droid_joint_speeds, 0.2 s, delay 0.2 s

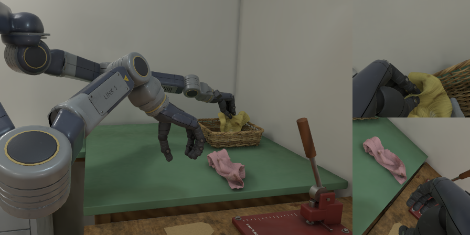R joints 31 67 -75 104 44 -76 42, 512 -26 133, 6 8 -99, 91 41 9, 36, tips 15 22 124, 21 72 125, 4 73 125, -13 73 122, -28 75 109. L joints 43 76 -82 31 30 -27 52, 753 555 103, 39 25 -89, -75 -48 -46, 0, tips 17 -43 123, 23 -56 127, 2 -50 126, -13 -47 122, -28 -49 110. Torso joints 526. Base. Camera 472 -776 385, 4 98 -21, 100 -4 2

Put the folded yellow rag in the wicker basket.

[0.00, 0.00, 0.00, 0.00, 0.00, 0.00, 0.00, 0.63, 0.000, 0.000, 0.000, 0.000, 0.000, 0.000, 0.000, 0.000, 0.000, 0.000, 0.000, 0.000, 0.000, 0.000, 0.000, 0.05, -0.02, 0.05, 0.13, 0.36, -0.38, -0.32, 1.00, 0.000, 0.000, 0.000, 0.000, 0.000, 0.000, 0.000, 0.000, 0.000, 0.000, 0.000, 0.000, 0.000, 0.000, 0.000, 0.000, 0.000, 0.000, 0.00]
